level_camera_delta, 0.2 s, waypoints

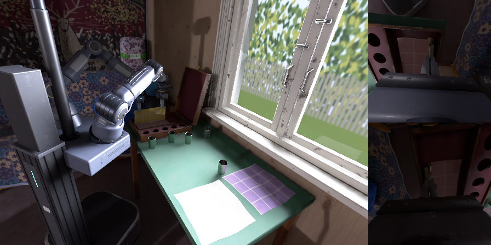R -139 543 1345, 0 100 0, 49 0 -87, 2. L -300 543 1255, 0 100 0, -49 0 87, 2. Base. Camera 669, 3 45 89, 100 -6 0

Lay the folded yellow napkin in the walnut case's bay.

R503506495500502500498 L503506495500503500498 B500500501
